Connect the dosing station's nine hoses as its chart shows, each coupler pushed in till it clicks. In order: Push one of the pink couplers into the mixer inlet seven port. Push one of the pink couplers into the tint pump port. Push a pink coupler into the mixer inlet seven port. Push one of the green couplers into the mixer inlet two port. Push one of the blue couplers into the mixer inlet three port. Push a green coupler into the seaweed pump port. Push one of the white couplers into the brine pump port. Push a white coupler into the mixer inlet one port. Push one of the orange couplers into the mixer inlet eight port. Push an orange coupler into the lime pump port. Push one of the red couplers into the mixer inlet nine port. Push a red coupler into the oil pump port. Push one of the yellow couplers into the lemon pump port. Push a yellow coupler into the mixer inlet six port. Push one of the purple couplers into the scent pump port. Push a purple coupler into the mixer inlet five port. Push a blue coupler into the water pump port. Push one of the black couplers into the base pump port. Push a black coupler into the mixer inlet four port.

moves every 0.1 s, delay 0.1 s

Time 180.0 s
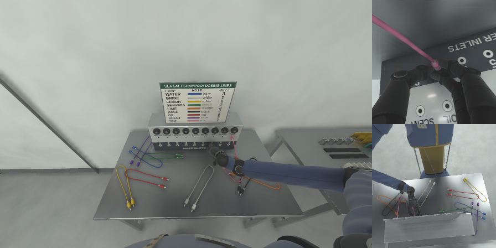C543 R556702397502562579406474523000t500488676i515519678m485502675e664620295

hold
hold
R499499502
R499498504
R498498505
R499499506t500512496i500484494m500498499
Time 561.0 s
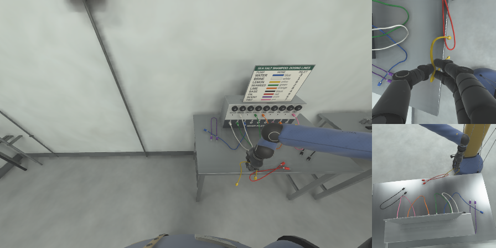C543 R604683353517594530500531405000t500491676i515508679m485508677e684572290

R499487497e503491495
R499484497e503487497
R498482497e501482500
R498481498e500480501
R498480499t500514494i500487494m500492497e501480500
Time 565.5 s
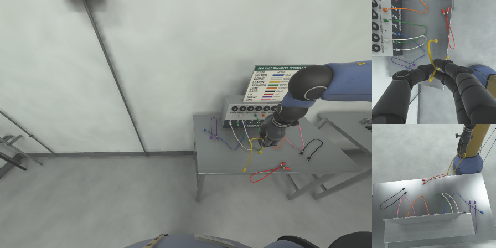C543 R599622351518594531500531405000t500491676i515507679m485508677e679516290

hold
hold
hold
hold
hold
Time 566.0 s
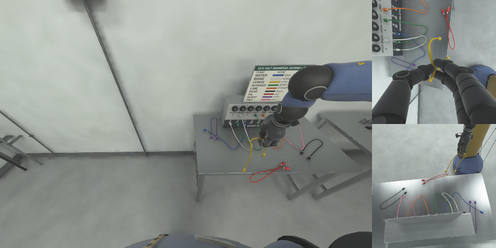C543 R599622351518594531500531405000t500491676i515507679m485508677e679516290

hold
hold
hold
hold
hold
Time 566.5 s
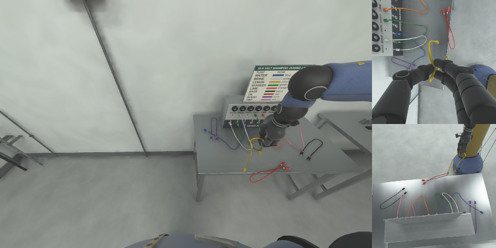C543 R599622351518594531500531405000t500491676i515507679m485508677e679516290

hold
hold
hold
hold
hold
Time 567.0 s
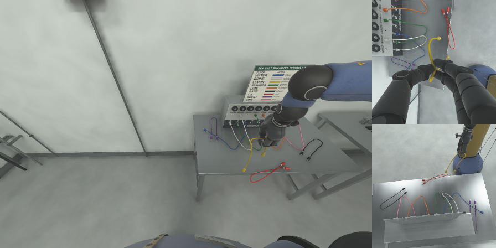C543 R599622351518594531500531405000t500491676i515507679m485508677e679516290

hold
hold
hold
hold
hold
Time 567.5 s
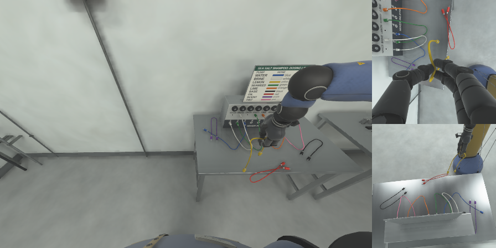C543 R599622351518594531500531405000t500491676i515507679m485508677e679516290

hold
hold
hold
hold
hold
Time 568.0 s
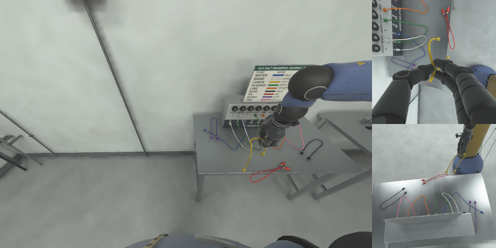C543 R599622351518594531500531405000t500491676i515507679m485508677e679516290

hold
hold
hold
hold
hold
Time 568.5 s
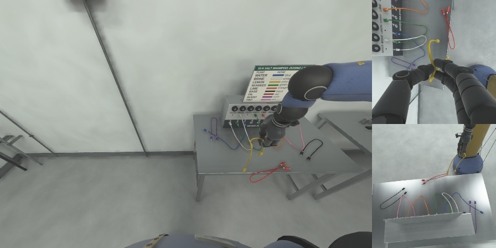C543 R599622351518594531500531405000t500491676i515507679m485508677e679516290

hold
hold
hold
hold
hold
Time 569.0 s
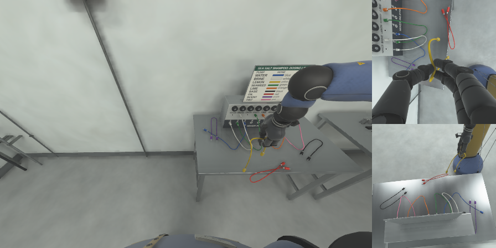C543 R599622351518594531500531405000t500491676i515507679m485508677e679516290

hold
hold
hold
R504499504498497501500e508504485
R511500510497494501500e513506476
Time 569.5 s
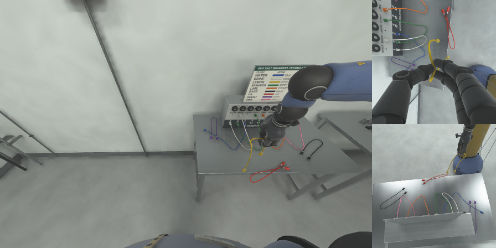C543 R599622352517594530500531405000t500491676i515507679m485508677e679516290

R517500515496492502500t500513494i500487494m500493497e516513472
R521501518495491502500t500512494e516520474
R522502521495490502500i500488495e514520478
R522502521495490502500t500512495
R521501521495490502500t500514493i500486493m500492496
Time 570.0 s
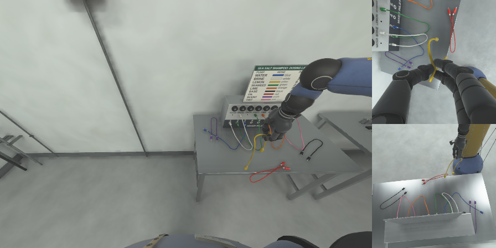C543 R611624363508597523517521404000t500491676i515507679m485508677e685522279

R520501520495490501500t500517492i500484493m500490496
R520501519495491501500t500519490i500482491m500488494
R520502519495491501500t500522488i500480490m500486493
R520503519495491501500t500524487i500478489m500484492
R519504518495491500500t500525486i500477489m500483492
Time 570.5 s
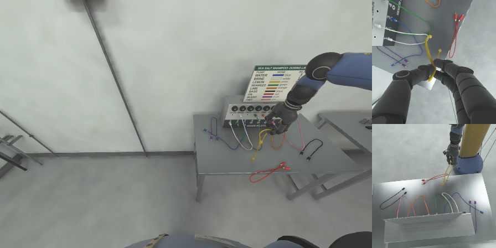C543 R622626374501599513534512407000t500492676i515507679m485508676e686524279

R517507517495490500500
R513510515495491500500
R505515509496493500500
R497517503498495499500t500522488i500479490m500486493
R489517498499497499500t500519490i500481491m500488495
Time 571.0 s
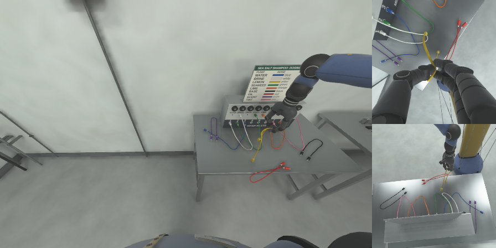C543 R628633380499600505546504412000t500493676i515507679m485507676e683524285

R484514495499498500500t500520489i500480490m500487494
R481512494500498500500t500519490i500481491
R480511496500499500500t500514493i500485493m500492496
R479511496500499500500t500510495i500488495m500495498e494499512
R479510495500499500500
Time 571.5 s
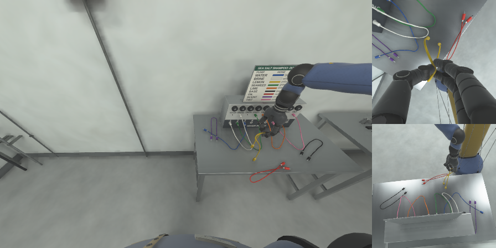C543 R620641379500600503550503413000t500493676i515507679m485507676e680525292

R478510495500499500500t500512494i500487494m500493497
R477510494499499500500t500511495i500488495m500495498
R476510494
R475510494500499500500
R474511494e492503515
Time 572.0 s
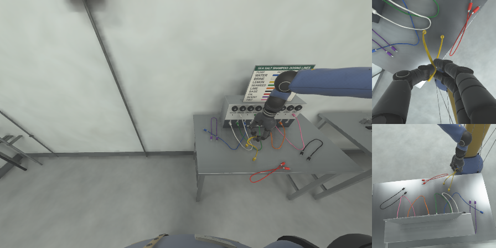C543 R608647377500600502551501414000t500492676i515507679m485507676e676524300

R473511494500499501500e490501516
R472512494t500512494i500487494m500493497
R472513493500499500500
R472514493499499500500t500511495i500488495m500494498
R471516494
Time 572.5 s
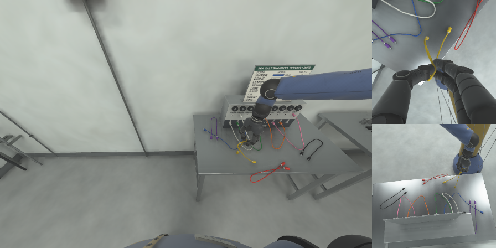C543 R592656373500600501553500415000t500492676i515507679m485507676e668525313

R471518495500499501500t500512494i500487494e489516519
R472520494t500511495i500488495e490518518
R473522493500499500500t500513494i500486494m500492497e491527518
R474522495t500512494i500487494m500493497e490528518
R475525495t500511495i500488495m500495498e488523518
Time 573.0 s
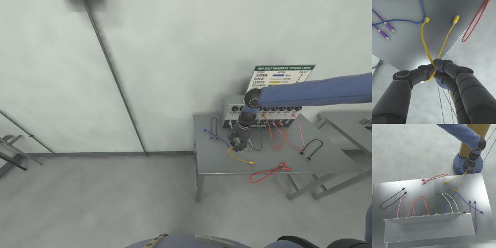C543 R579667371500600500554500416000t500492676i515507679m485507677e663532322

R475526496e485518519
R476527496t500512494i500487494m500494497e485518518
R477527496t500515493i500485493m500491496e485518517
R479528496t500517491i500483492m500490495e487518515
R479528496t500520490i500481491m500488494
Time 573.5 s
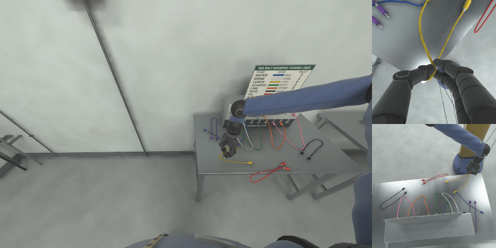C543 R567682370501600500554499416000t500492676i515507679m485507676e654542334

R480529496t500522488i500479490m500486493
R481528497t500524486i500477488m500484492
R483527497
R485527497
R487527497e491518508
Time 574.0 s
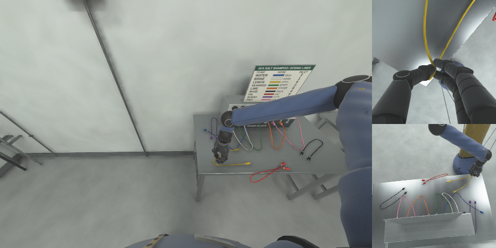C543 R557700369501600500554499416000t500493675i515507678m485507676e643556344

R489525497e491516507
R490523498e493517505
R491523498e494518504
R492520499i500478489e493516504
R493518498t500521488i500479490m500486493e495513503
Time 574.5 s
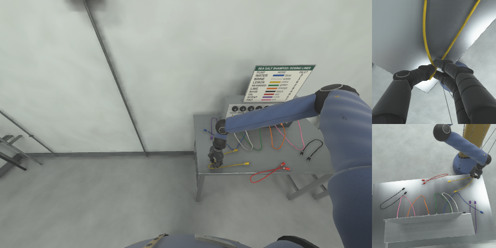C543 R552713368501600500554500416000t500493675i515507678m485507676e638563347

R494513498t500516492i500483493m500490496
R496510499t500510495i500488495m500495498
R498505499t500510496m500496499
hold
hold
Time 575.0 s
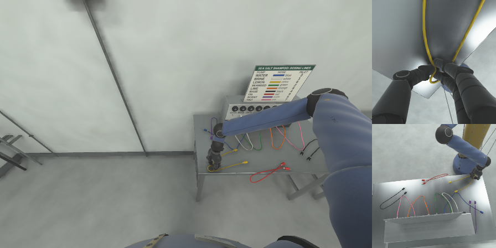C543 R551719368501600500554500416000t500493676i515507679m485507676e635568349

Ri500488495m500495498
hold
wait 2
R496499500
R492499501
R487499502
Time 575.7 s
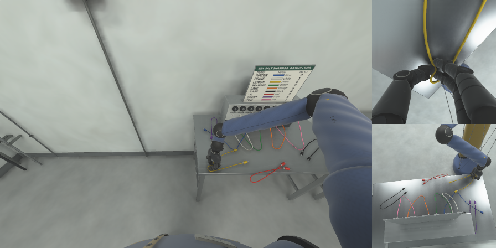C543 R549718368500600500554500416000t500493676i515507679m485507676e633568350

R484499502
R482499502
R483499502
R487499502
R490499501i500488495
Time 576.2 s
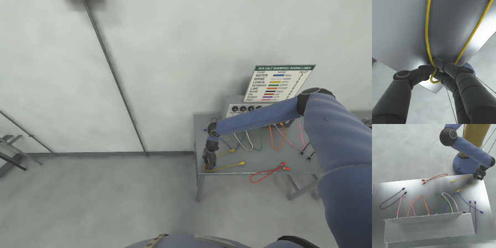C543 R542719370500600500554500416000t500493676i515507679m485507676e628570353

R495499500500500501500t500505497i500494496m500499499
R498499499t500495500i500504499m500506501
Rt500488501i500511500m500511502
Rt500487502i500512500m500511502
Rt500490501m500507501
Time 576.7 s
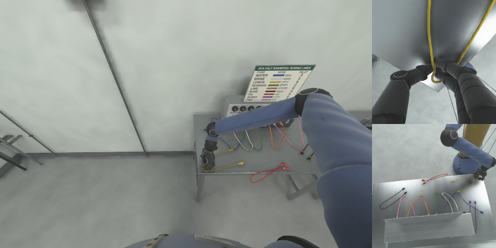C543 R540719370500600500554500416005t500485676i515513678m485514678e627570354

Rt500496500i500503500
hold
Rt500501500
R499495499
R499491499
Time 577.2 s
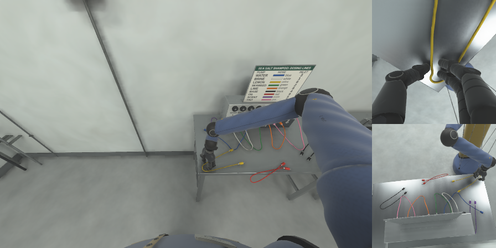C543 R540718370500600500554500416016t500480677i515519678m485519678e627570353

R500486499e502490500
R501482499
R503477499
R505474499
R506471500
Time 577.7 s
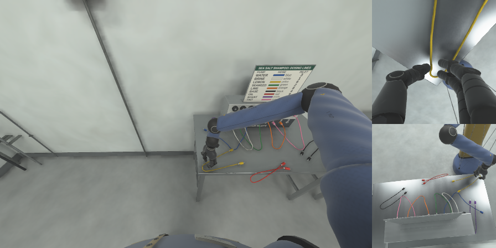C543 R541709370499600500554500416016t500480677i515519678m485519678e629564353

R507470499
R506473499
R505478499
R502487500e504490498
hold
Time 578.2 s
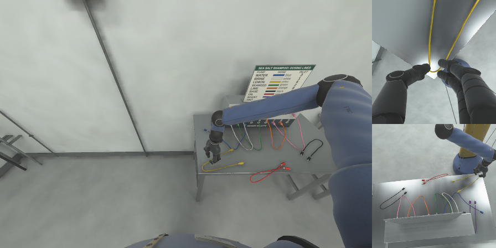C543 R545696371499600500554501416016t500480677i515519678m485519678e635554350

hold
hold
R504499493502501500500t500496500i500504500m500504500
R510499485503503500500t500494500i500506500m500506500
R516500477504504500500
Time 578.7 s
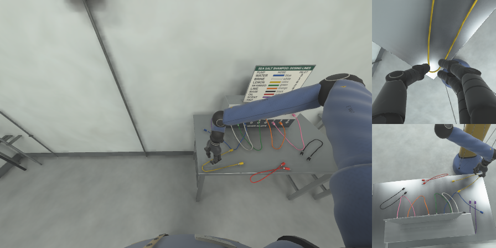C543 R547696368499600502552502415022t500477677i515521678m485522678e638555347

R520502472504504500500
R521504470504504500500
R520504472504505500500e525505480
R516503478504504500500
R510501485503503499500
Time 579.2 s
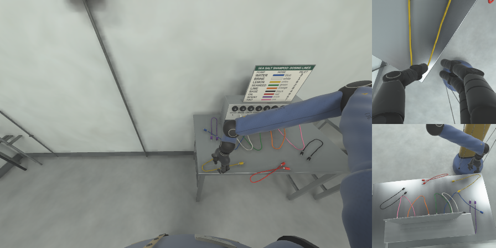C543 R557698355500600509546508411027t500474677i515524678m485525678e648556340

R504500492
R500499497
hold
hold
hold
B503495500
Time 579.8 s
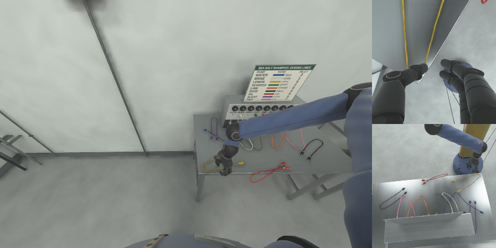C543 R559698352501599511544510411028t500474677i515525678m485525678e651557337

B510487500
B517479500
B522471500
B527464500
B531460499
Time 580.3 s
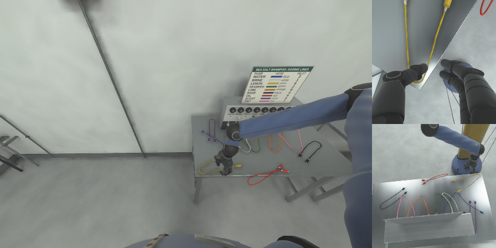C543 R560698353501599511544509411028t500474677i515525678m485525678e655557339

B532458499
B532457500
B531459500
B528464499
R498498498500500500500 B523471499
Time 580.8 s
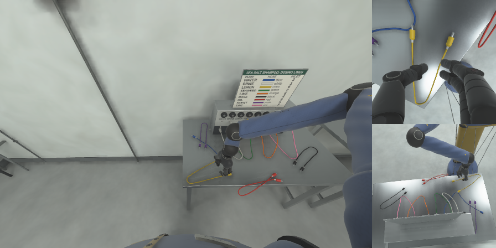C543 R559698352500599511544509411028t500474677i515525678m485525678e650557337

B517478500
B510487500
hold
hold
hold
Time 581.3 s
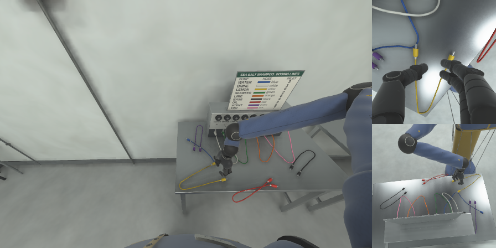C543 R558698351500599511544509411028t500474677i515525678m485525678e649557336

hold
hold
R506501493502502500500
R511501483504504500500e522516479
R519503471506506500500e532523467
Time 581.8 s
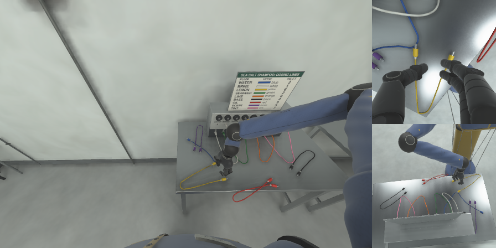C543 R561698350501599512542511410028t500474677i515525678m485525678e655560333

R526505463506507499500e534521463
R528505461506506499500e533515461
R528505461506506499500e533510460
R528506462506506499500
R528506462505506499500
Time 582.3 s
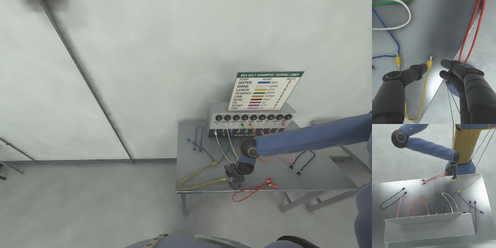C543 R575702332504597523531521407028t500474677i515525678m485525678e671568314

R528506461505506499500
R527507462505505499500
R524512466505505499500e530508437
R519518472505505499500
R510518484504504499500e516512456
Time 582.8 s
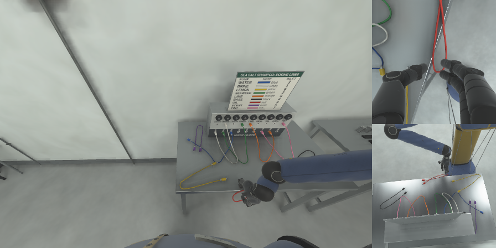C543 R589706314508595530523528407028t500474677i515525678m485525678e683573291

R503515495502502499500e509514471
R498508500
R498502500
hold
hold
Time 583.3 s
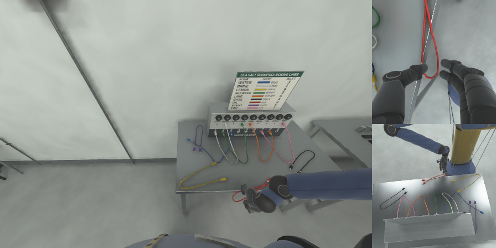C543 R592713311511594533520531407028t500474677i515525678m485525678e686578281

hold
hold
R497499501
hold
hold
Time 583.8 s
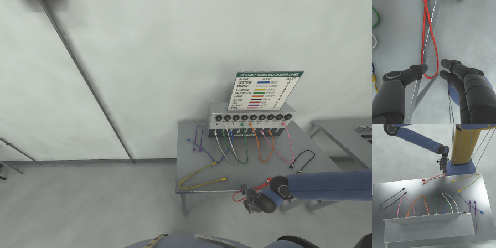C543 R592713311511594533520531407028t500474677i515525678m485525678e686578281

R498498500
hold
hold
R496504498503500501500t500502499i500498499m500498499
R495508497505499501500t500506499i500496499m500495499e511507466
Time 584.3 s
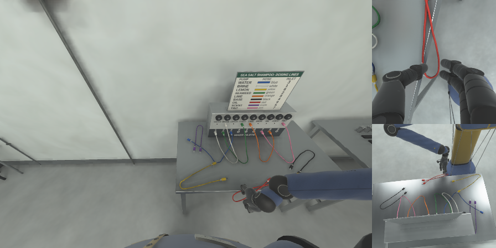C543 R592713311511594533520531407028t500474677i515525678m485525678e686578281

R497508497506499501500t500502500i500498500m500498500e510510462
R497507498506499502500t500504499i500496499m500496499e506510469
R497508499506499502500t500498501i500501501m500501501e504512475
R497509500507499502500m500501500e502517478
R498510500508499502500e499521484
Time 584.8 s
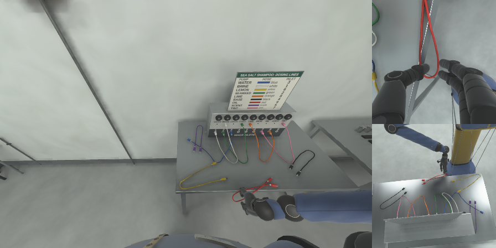C543 R590719311509590542520540411021t500478676i515522678m485521678e689587268

R499509499508498501500t500499500
R499508498507499501500
R499506498506500501500
hold
hold
